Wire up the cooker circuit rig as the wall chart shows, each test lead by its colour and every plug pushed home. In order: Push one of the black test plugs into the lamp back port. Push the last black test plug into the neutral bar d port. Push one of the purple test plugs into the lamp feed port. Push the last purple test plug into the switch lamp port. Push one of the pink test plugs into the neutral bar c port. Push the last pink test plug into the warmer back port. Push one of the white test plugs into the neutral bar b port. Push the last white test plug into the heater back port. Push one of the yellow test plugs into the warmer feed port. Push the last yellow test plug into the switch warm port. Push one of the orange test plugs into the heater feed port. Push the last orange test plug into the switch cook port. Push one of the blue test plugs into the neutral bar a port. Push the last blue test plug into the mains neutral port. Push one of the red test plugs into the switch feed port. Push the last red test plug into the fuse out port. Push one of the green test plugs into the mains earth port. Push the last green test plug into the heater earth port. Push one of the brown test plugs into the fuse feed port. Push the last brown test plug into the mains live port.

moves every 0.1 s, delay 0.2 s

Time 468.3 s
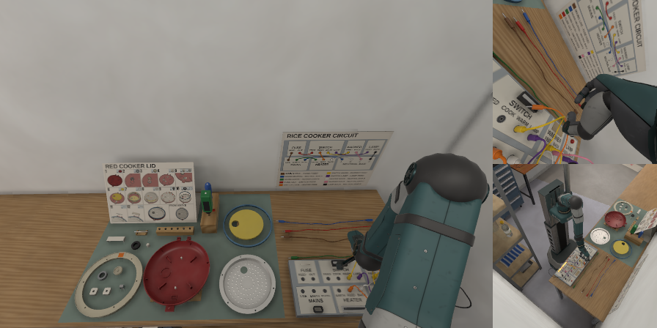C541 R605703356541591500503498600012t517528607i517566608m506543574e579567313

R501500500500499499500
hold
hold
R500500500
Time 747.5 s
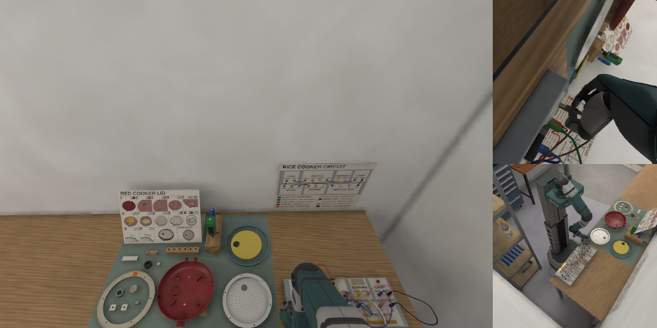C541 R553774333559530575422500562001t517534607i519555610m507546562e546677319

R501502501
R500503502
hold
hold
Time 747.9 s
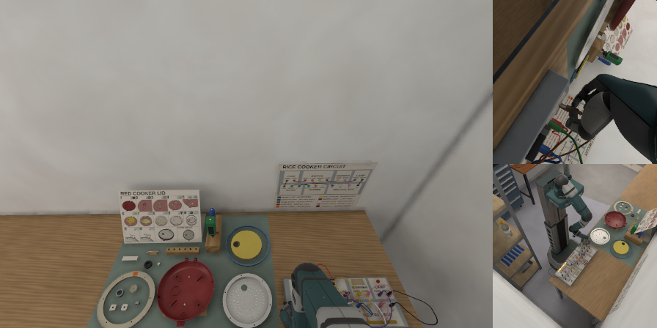C541 R553775333559530575422500562001t515535607i519556610m507546562e546677319

hold
R501501500
hold
hold
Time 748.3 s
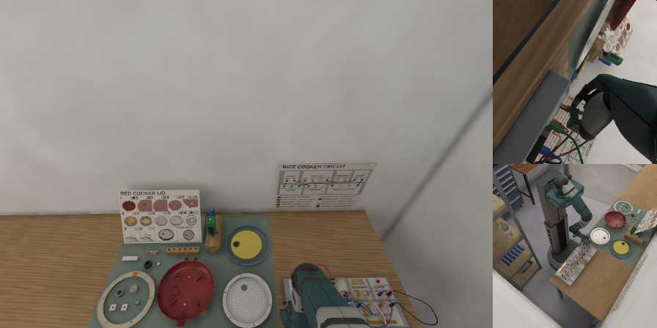C541 R553775333559530575422500562001t514535607i519556610m507546562e546677319

Rt506521485i504479483
hold
R500500500
R500494500
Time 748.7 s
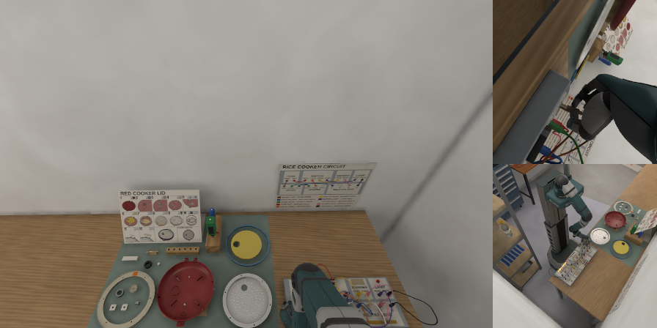C541 R553775333559530575422500562001t515535607i519556610m507546562e546677319

R501488501
R501485501
R501487501
R500492500
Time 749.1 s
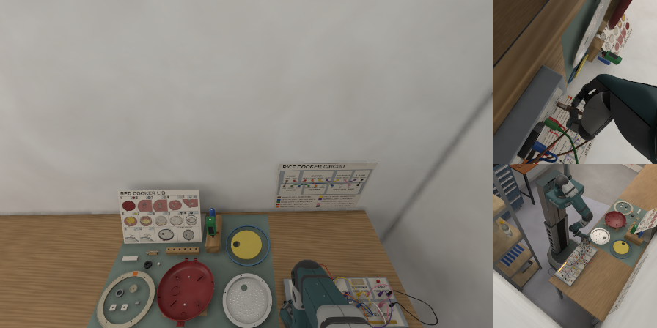C541 R553771333559530575422500562001t515535607i519556610m507546562e546674322

hold
hold
R501500500
hold
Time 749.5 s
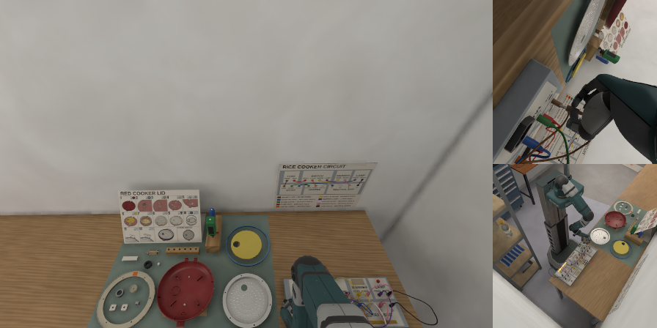C541 R553769333559530575422500562001t515535607i519556610m507546562e546672323

hold
R500500500500500500500
Rt506522485
R500500500500500501500
R500503500497501503500
R500506501493502505500
R500508502491503507500
R499509502491503508500
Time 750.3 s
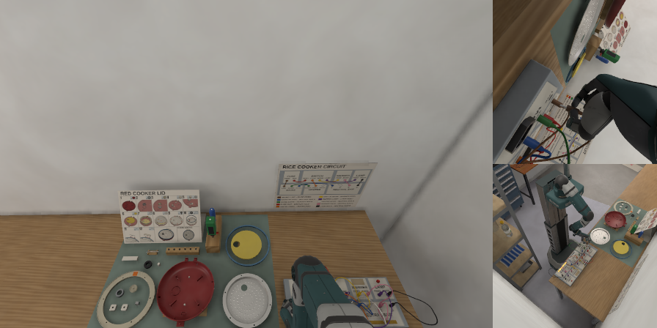C541 R553770333559534573422500563001t515535607i519556610m507546562e546671324

R499507501493502506500
R499504501495501504500
R500502499t507522485
R500502498
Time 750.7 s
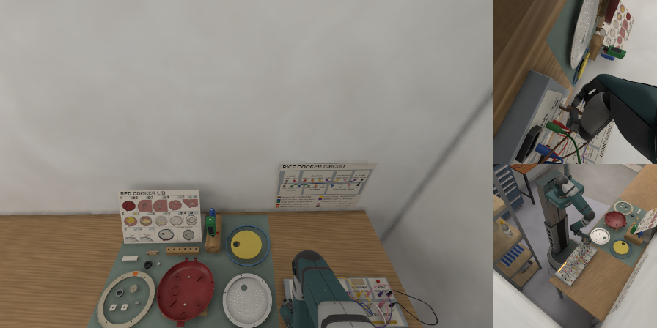C541 R553774334558547567424500565001t515535607i519556610m507546562e546668326

R500502499500500500500
hold
R500501499
R500501499
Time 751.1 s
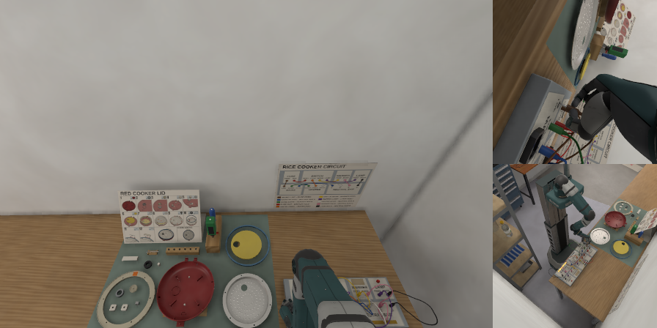C541 R553775333557549566425500566001t517535607i519556610m507546562e546668326

R500501499
R500501499
R500501498
R500502498
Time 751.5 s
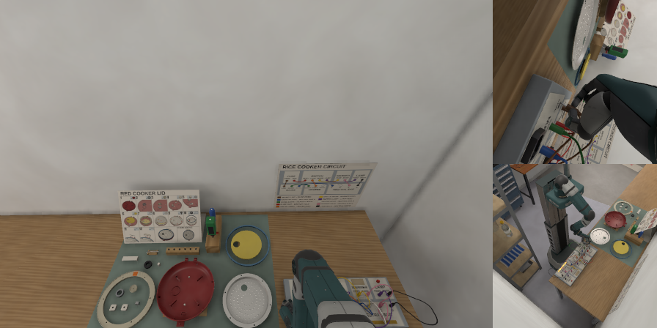C541 R553775333557548566425500566001t517535607i519556610m507546562e546669325

hold
R500503499
R500504500
hold
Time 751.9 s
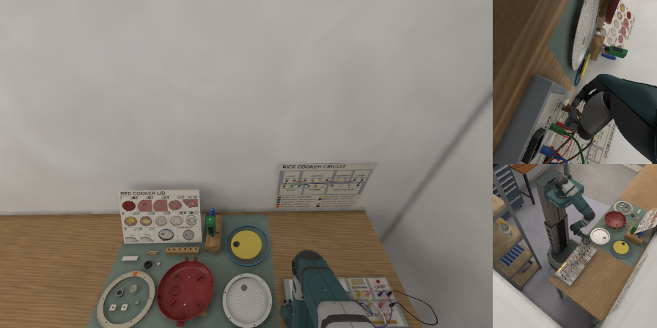C541 R553775333557548566425500566001t518535607i519556610m507546562e546669325

R501504500
hold
hold
hold
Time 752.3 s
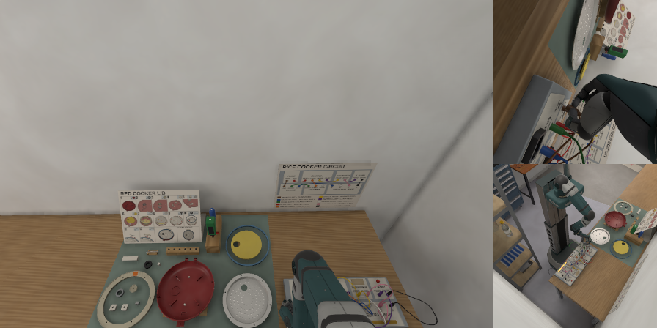C541 R553775333558548566425500566001t518535607i519556610m507546562e546669325

R500502499
Rt504521486i505479483
hold
hold
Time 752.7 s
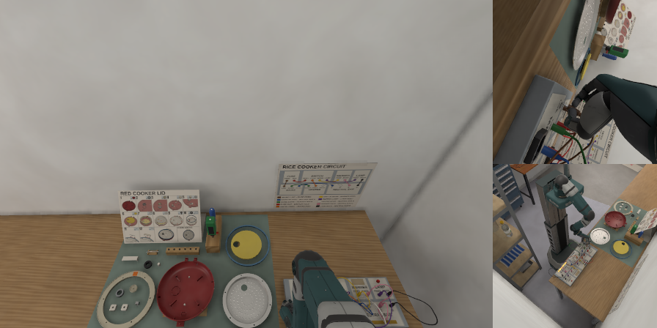C541 R553775333558549566425500566001t519535607i519556610m507546562e546669325

hold
hold
hold
hold
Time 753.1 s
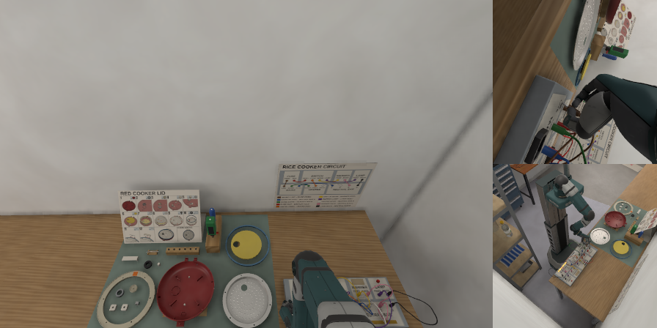C541 R553775333558549566425500566001t521535607i518555610m507546562e546669325

hold
hold
Rt500521487i505481484
hold
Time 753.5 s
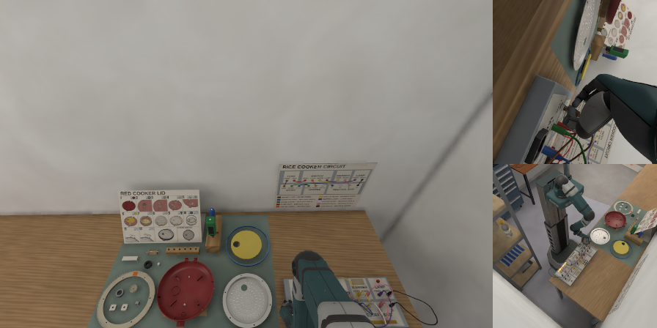C541 R553776333558549566425500566000t522535607i519554609m507546562e546669325

Rt499518490i504484489
Rt499518489
R500491501i504484488
R500480502t499519488i504483487
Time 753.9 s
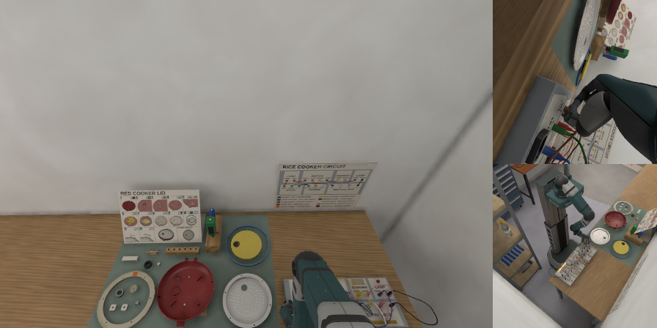C541 R553776333558549566425500566000t522541605i520549606m507546562e546669325

R501465505499501502500t499519487
R502453508499502503500
R502445510499503504500t499517488i504484487
R502443511499503504500
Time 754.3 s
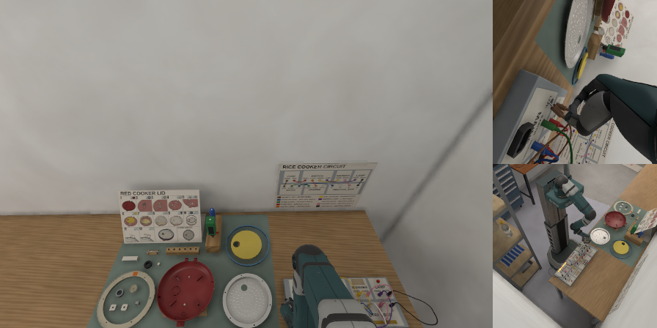C541 R553765334557550565425499567000t522542606i519550607m507546562e546658332

R503443512500503504500m500499501
R503443514501503504500t499518488
R503444517503503504500
R503445519504503504500
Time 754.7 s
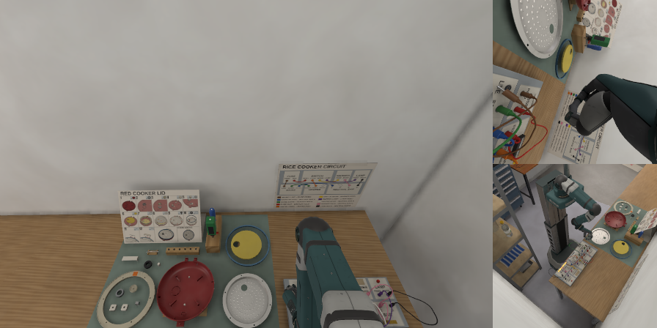C541 R554742339557555562428496569000t522542606i519550607m507545563e548635339

R502446521506503505500t499516489i504485488
R502446522507503505500
R502447524507503505500
R503449526507503506500
